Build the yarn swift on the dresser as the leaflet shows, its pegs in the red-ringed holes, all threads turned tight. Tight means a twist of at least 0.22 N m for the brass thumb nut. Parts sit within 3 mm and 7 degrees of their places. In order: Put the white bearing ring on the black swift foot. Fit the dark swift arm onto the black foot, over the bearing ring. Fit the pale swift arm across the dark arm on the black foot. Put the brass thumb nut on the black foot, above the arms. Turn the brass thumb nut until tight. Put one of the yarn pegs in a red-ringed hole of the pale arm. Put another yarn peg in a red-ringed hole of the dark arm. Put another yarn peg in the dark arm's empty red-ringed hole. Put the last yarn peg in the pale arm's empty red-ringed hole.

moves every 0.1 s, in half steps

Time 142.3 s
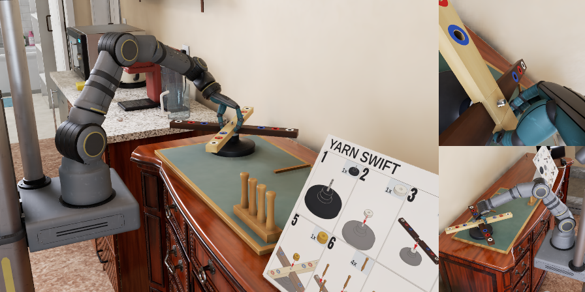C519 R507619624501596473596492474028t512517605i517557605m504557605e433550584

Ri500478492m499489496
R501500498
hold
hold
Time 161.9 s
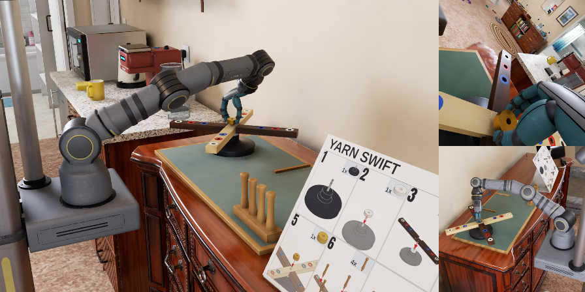C519 R508613631499600500427500568030t513517604i517559605m503559605e466575571

Ri500495500m500498500
Rt500504500i500498500
Rt501509499i500496499m500498499
Rt501513498i500494498m500497499
Rt501511498i500493498
R500500497500508500500t501512498i500491498m500495499
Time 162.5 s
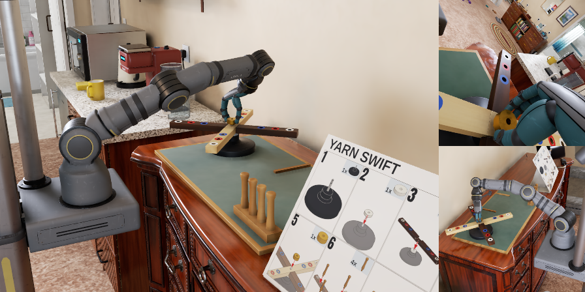C519 R508613631499600500427500569027t513518604i518558605m503558605e466575571

R501500498500518500500
R501498498500552500500
R500498500500588500500
R500498500500616500500t502514497i499490497m501495498
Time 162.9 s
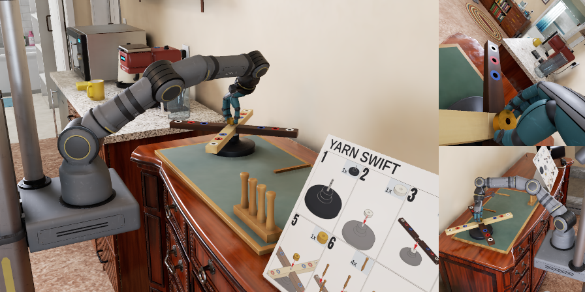C519 R508613631500600500453500588026t512518605i518557606m503557605e463568564

R498500499500628500500t502516496i499489497
R500500500500632500500m501494498
R501500498501634498500
R501500498501632498500t503516496
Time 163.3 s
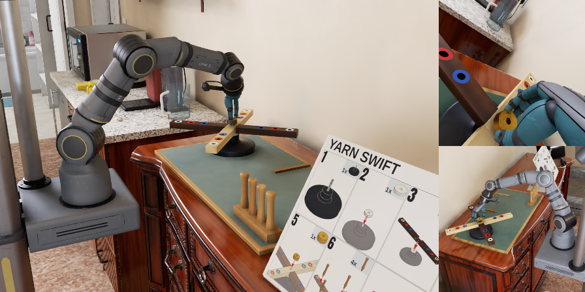C519 R508614632500600499528501596026t511519604i518557605m504557605e448551557

R501502498501630498500
R501500498500624500500
R500500500500620500500
R500500500500618500500
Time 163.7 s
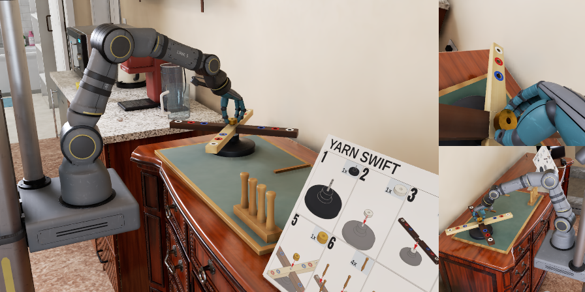C519 R508614632499600500584501554025t512519604i519557605m504557605e433543565

R500500500501624498500
R501498498500628497500
R501498498498632496500
R501498498497634498500t504515496i498488496
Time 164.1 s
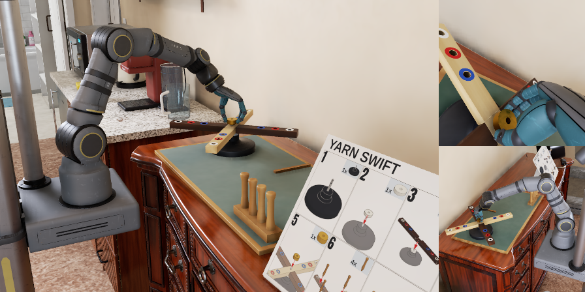C519 R509614631499600501599501483026t513519604i519558605m504557605e431545575

R501498498497634498500
R501498498498634499500
R501498498498632499500
R500498500498612499500
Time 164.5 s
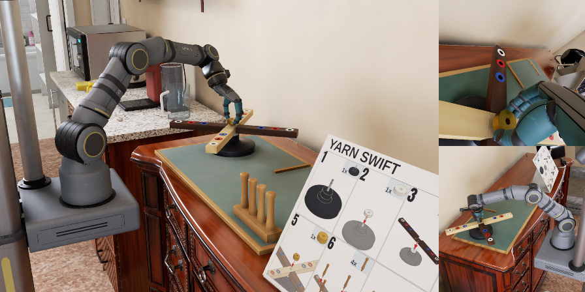C519 R509614631500600500558500418026t514518604i517557605m504556605e438557590

R498498499498570499500
R498498499500532500500
hold
hold
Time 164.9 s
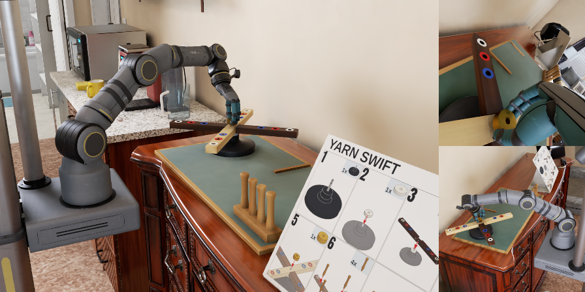C519 R509614631500600500539500408026t514519604i517557605m503557605e443566596

Rt501516496m500495498
Rt500509498i500494499m500497499
R501500498500498500500t500501500i500499500m500499500
R501500498500494500500t500499500i500501500m500501500
R501500498500488500500t500498500i500501500m500502500
R501500498500466500500t500498500i500502500m500502500
R503498500500430500500t500497500i500502500m500503500
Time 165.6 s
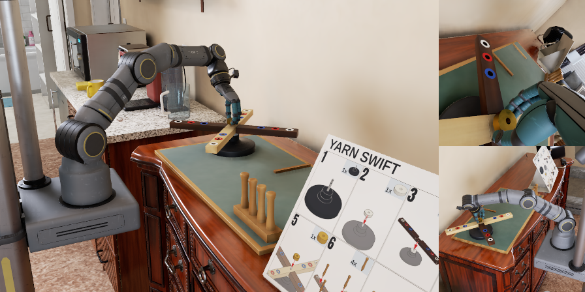C519 R509614631500600500545500411030t514516604i517560605m503559606e442564595

R500498500500394500500t500495500i500506500m501508500
R498498499500374500500t499497500
R497498498502368501500m500505500
R498500499502368501500
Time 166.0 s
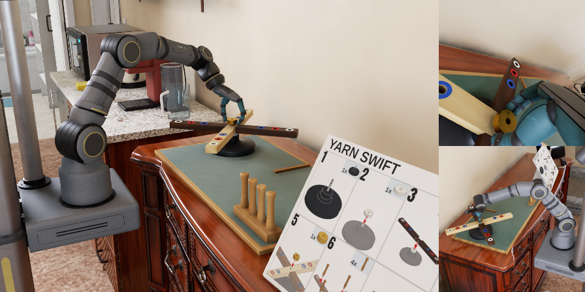C519 R509614631500600500586500449040t513513604i517565605m504566606e433550583

R498500499502370501500
R497500500501374498500
R498500499503378500500
R501498498503384500500
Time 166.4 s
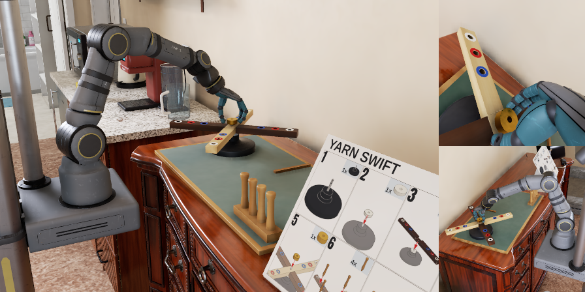C519 R508614632500600500598500522041t513513604i517565605m503566606e429543570

R504498498502388501500
R506498499502384501500e563516445
R504498501502378501500
R503496500504370501500
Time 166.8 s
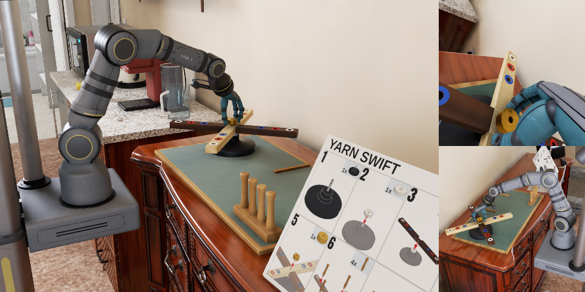C519 R508614631500600498563502578041t513513604i517565605m503566606e437545561

R503494500506368502500
R501496498505366504500
R504498498502366504500
R502500497500370503500
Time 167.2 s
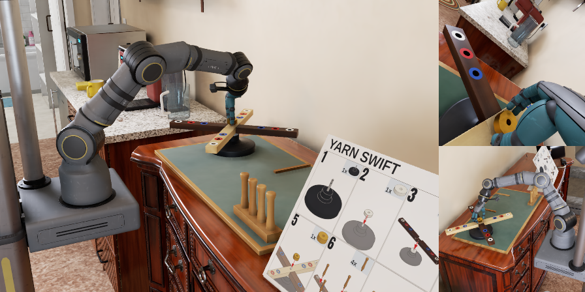C519 R508613631500600500481500598041t513513604i517565605m503566606e455557558

R502500497502376501500
R500502497502404501500
R500502497499442502500
R500502497
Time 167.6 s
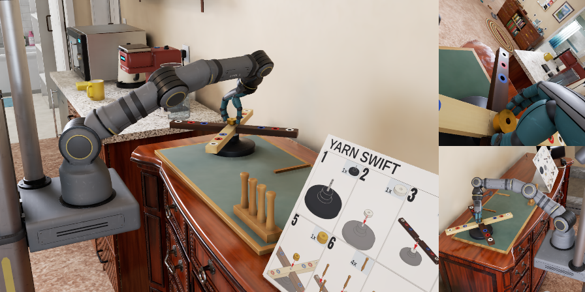C519 R508614631500600500428499570041t513513604i517565605m503566606e466574570

hold
hold
Rt500502500i500499500m500499500
Rt500506500i500495500m500494500
hold
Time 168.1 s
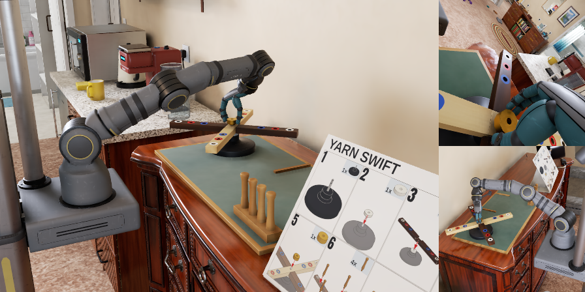C519 R508614631500600499427500568038t513514604i517564605m503565606e466575572

Rt500505500i500495500m500494500
Rt500504500i500494500m500494500
Rt500501500i500494500m500494500
Ri500499500m500499500
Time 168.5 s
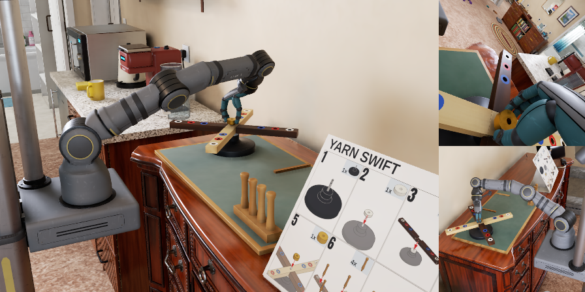C519 R508614631500600499427500568028t513518605i518559606m503558606e466575572

Rt500507499i500496499m500498499
Rt501514497i500493498m500497498
Rt501517496i500490497m500495498
Rm500494498
R500498500502506501500t501517496i499489497m500493498
R500498500500516500500
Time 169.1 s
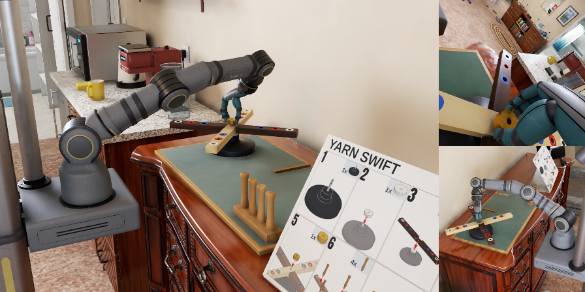C519 R508614631499600500428500569025t513520604i518557605m503558605e466575571

R499498502500546500500
R499498502501582498500
R499498502501612498500
R500498500501626498500
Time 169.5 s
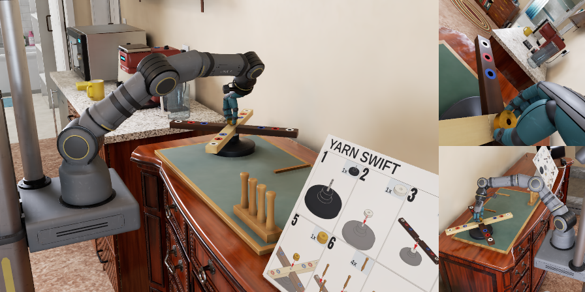C519 R508614631500600500458500591025t514520605i518557605m503557605e460563561

R502500501500630500500
R502500501502632501500
R503500500502632501500
R501500498500630500500
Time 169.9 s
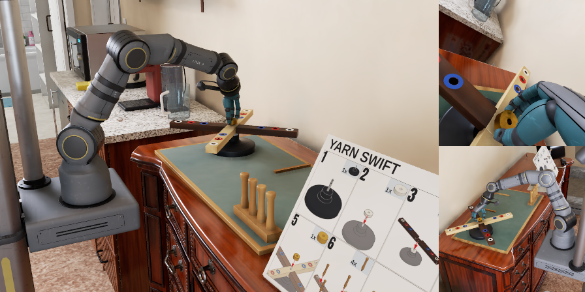C519 R508614632499600500542501591025t513520605i518557605m503558605e443548559

R501500498500624500500
R501500498501620498500
R501500498501618498500
R501498498500622497500
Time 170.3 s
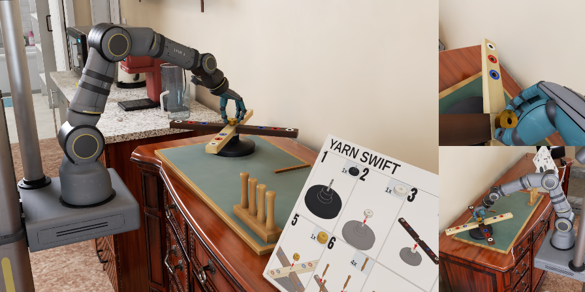C519 R508614632499600501591501542025t513521605i518558605m503559606e431543567

R504498498498626499500
R504498498497632498500
R504498495497634498500
R502498497497634498500
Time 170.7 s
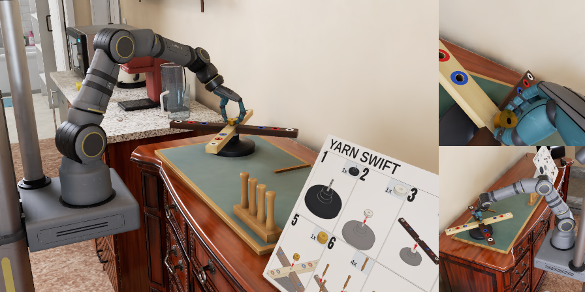C519 R508614632500600501595501467025t514521605i518558605m503558606e431547578

R502498497497632498500t500515495m501492497
R501498496498632499500
R499498494498618499500
R498498496500580500500
